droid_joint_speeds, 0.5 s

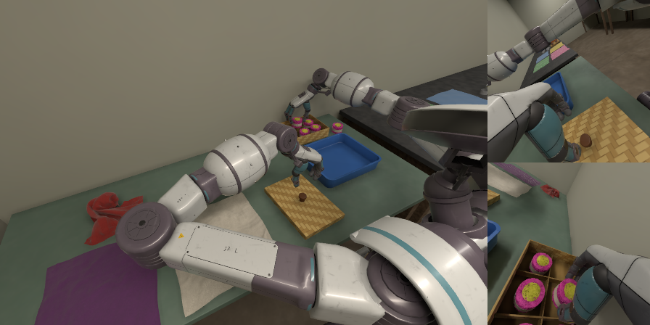R joints 122 30 -80 43 113 -73 -61, 989 -241 82, 0 0 -100, 35 94 0, 52, tips 21 20 153, 30 92 154, 6 92 154. L joints 129 55 -86 130 105 -58 -15, 532 49 143, 0 0 -100, -4 100 0, 62, tips 21 -17 153, 30 -99 155, 6 -99 155. Torso joints 282. Base. Camera 47 497 773, 70 -29 -65, -42 -90 -5

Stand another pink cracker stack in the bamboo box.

[-0.05, 0.00, -0.06, -0.01, 0.05, 0.07, -0.05, 0.69, 0.000, 0.000, 0.000, 0.000, 0.000, 0.000, 0.000, 0.000, 0.000, 0.00, 0.00, 0.00, 0.00, 0.00, 0.00, 0.00, 0.48, 0.000, 0.000, 0.000, 0.000, 0.000, 0.000, 0.000, 0.000, 0.000, 0.000, 0.000, 0.000, 0.000]
